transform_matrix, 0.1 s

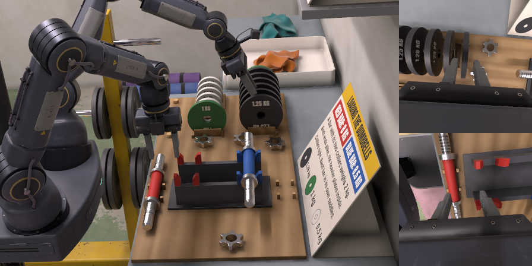R 371 8 986, 4 0 -100, 100 1 4, 54. L 604 328 1007, 43 0 -90, 0 -100 0, 29. Base. Camera 607 -1432 1853, -8 87 -49, 100 6 -7
right matrix: -0.007 0.999 0.041 0.371 1.000 0.008 -0.002 0.008 -0.003 0.041 -0.999 0.986; gripper: 0.054
left matrix: 0.901 0.004 0.435 0.604 0.002 -1.000 0.004 0.328 0.435 -0.003 -0.901 1.007; gripper: 0.029
base: 0.000 0.000 0.000

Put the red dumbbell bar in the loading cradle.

right matrix: 0.001 1.000 0.005 0.338 1.000 -0.001 0.002 0.008 0.002 0.005 -1.000 0.950
left matrix: 0.901 0.004 0.435 0.604 0.003 -1.000 0.005 0.328 0.435 -0.003 -0.901 1.007
